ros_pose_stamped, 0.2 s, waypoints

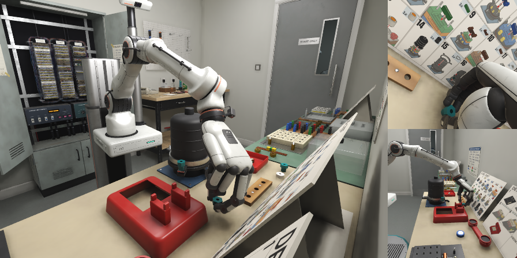R 827 -37 47, -13 -23 -96, 99 -3 -13, 16, tips 22 46 176, 34 85 178, 9 83 178, -14 60 80, -31 59 72. Base. Camera 1123 -361 361, -74 61 -29, 63 77 1
pose: {position: {x: 0.8269, y: -0.0373, z: 0.0465}, orientation: {x: 0.707, y: 0.694, z: -0.131, w: 0.036}}
gripper: {position: 0.0163}
thumb: {thumb_x: 0.0219, thumb_y: 0.0464, thumb_z: 0.1761}
index: {index_x: 0.0338, index_y: 0.0849, index_z: 0.1779}
middle: {middle_x: 0.0090, middle_y: 0.0830, middle_z: 0.1779}
ring: {ring_x: -0.0142, ring_y: 0.0600, ring_z: 0.0795}
little: {little_x: -0.0313, little_y: 0.0594, little_z: 0.0725}
base: {forward: 0.0000, left: 0.0000, turn_left: 0.000}

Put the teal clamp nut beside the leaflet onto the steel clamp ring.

pose: {position: {x: 0.8248, y: -0.0223, z: 0.0654}, orientation: {x: 0.697, y: 0.704, z: -0.131, w: 0.038}}
gripper: {position: 0.0017}
thumb: {thumb_x: 0.0226, thumb_y: 0.0617, thumb_z: 0.1716}
index: {index_x: 0.0321, index_y: 0.0764, index_z: 0.1751}
middle: {middle_x: 0.0084, middle_y: 0.0752, middle_z: 0.1749}
ring: {ring_x: -0.0143, ring_y: 0.0604, ring_z: 0.0791}
little: {little_x: -0.0307, little_y: 0.0594, little_z: 0.0725}
